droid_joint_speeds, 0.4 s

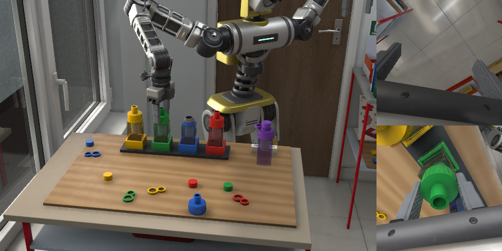R joints 46 133 -71 129 -75 61 145, 171 -484 141, 0 0 -100, -53 85 0, 50. L joints 9 138 25 103 -33 105 -151, 277 294 455, 0 0 -100, 0 100 0, 110. Torso joints 475. Base. Camera 1627 -1169 847, -80 43 -42, 48 88 0

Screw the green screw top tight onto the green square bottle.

[-0.01, 0.00, 0.00, 0.00, 0.01, -0.01, 0.10, 0.60, 0.00, 0.00, 0.00, 0.00, 0.00, 0.00, 0.00, 0.00, 0.000, 0.000, 0.000, 0.000]
